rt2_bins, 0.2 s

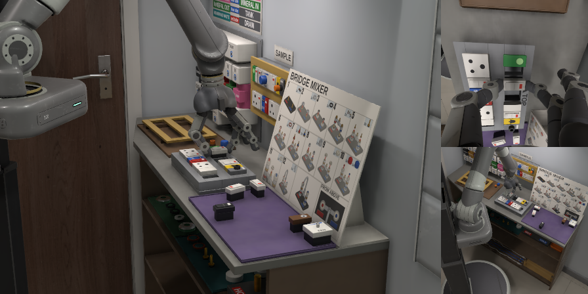R 403 401 64, 6 6 -100, 76 65 8, 39, tips 0 -33 175, 30 94 176, 0 30 178, -30 94 177. Base. Camera 1068 -1284 633, -35 89 -30, 93 36 0

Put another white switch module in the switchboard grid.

0 128 128 128 128 128 128 215 128 128 128 128 128 128 128 127 128 128 128 128 128 128 128
